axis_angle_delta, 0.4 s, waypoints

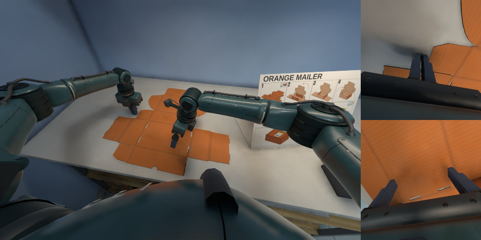R 444 95 35, 2 20 -98, 98 -18 -2, 110. L 553 361 12, 0 -1 -100, -1 -100 1, 4. Base. Camera 107 17 508, 66 14 -74, 21 -98 0

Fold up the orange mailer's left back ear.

right position: 0.5 0.5 -0.3; rotation: 0.38 -0.12 0.92 7.5
left position: 1.0 -3.2 -0.5; rotation: 0.06 -0.22 -0.97 1.8; gripper: 0.0
base: 0.0 0.0 0.0
